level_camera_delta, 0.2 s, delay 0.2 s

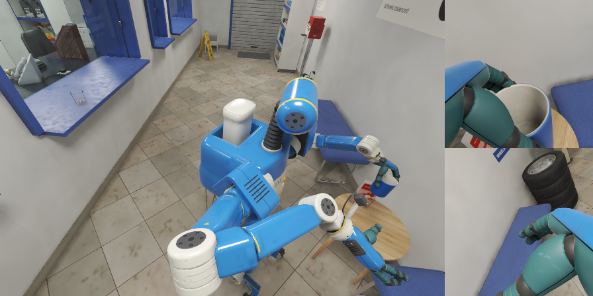R 454 524 214, 92 35 19, 9 28 -96, 96, tips 15 -12 123, 21 106 124, 4 106 125. L 825 729 616, 11 87 -48, -99 4 -15, 72, tips 15 0 125, 21 -86 126, 4 -88 126. Base. Camera 1665, 3 66 75, 100 -4 0

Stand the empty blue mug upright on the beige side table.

R499541500500500500500 L500540500500500500485t502469501i499530495m502516498 B500500500
